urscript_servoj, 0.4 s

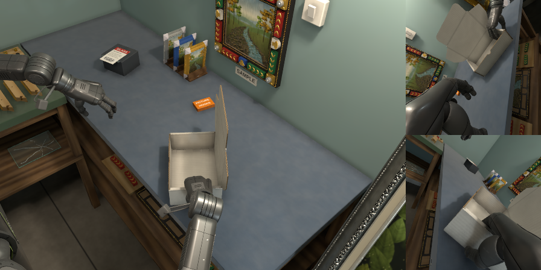R joints 41 31 -49 90 68 -49 -27, 511 -58 23, 12 19 -97, 48 85 23, 10, tips 18 36 124, 21 62 126, 4 61 125, -12 60 121, -27 60 109. L joints 71 83 -73 126 70 -50 2, 421 307 174, 21 17 -96, -74 68 -4, 66, tips 15 -6 124, 24 -87 125, 6 -87 125, -10 -40 66, -21 -39 60. Torso joints 307. Base. Camera 131 -576 928, 45 55 -70, 78 -63 0
servoj([0.7126, 0.5368, -0.8579, 1.5621, 1.1839, -0.8610, -0.4695]) # right
rq_move(227) # right
set_thumb([0.018, 0.036, 0.124]) # right
set_index([0.021, 0.062, 0.126]) # right
set_middle([0.004, 0.061, 0.125]) # right
set_ring([-0.012, 0.060, 0.121]) # right
set_little([-0.027, 0.060, 0.109]) # right
servoj([1.2346, 1.4427, -1.2675, 2.1978, 1.2131, -0.8652, 0.0279]) # left
rq_move(78) # left
set_thumb([0.015, -0.006, 0.124]) # left
set_index([0.024, -0.087, 0.125]) # left
set_middle([0.006, -0.087, 0.125]) # left
set_ring([-0.010, -0.040, 0.066]) # left
set_little([-0.021, -0.039, 0.060]) # left
set_torso([0.307])
set_base([0.000, 0.000, 0.0000])

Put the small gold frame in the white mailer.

servoj([0.7738, 0.5949, -0.8519, 1.7034, 1.1695, -0.9405, -0.3209]) # right
rq_move(166) # right
set_thumb([0.016, 0.023, 0.124]) # right
set_index([0.021, 0.073, 0.125]) # right
set_middle([0.004, 0.072, 0.125]) # right
set_ring([-0.012, 0.072, 0.122]) # right
set_little([-0.028, 0.074, 0.109]) # right
servoj([1.2247, 1.5432, -1.2557, 2.1063, 1.3777, -0.7833, -0.2995]) # left
rq_move(101) # left
set_thumb([0.015, -0.012, 0.124]) # left
set_index([0.024, -0.082, 0.125]) # left
set_middle([0.006, -0.083, 0.125]) # left
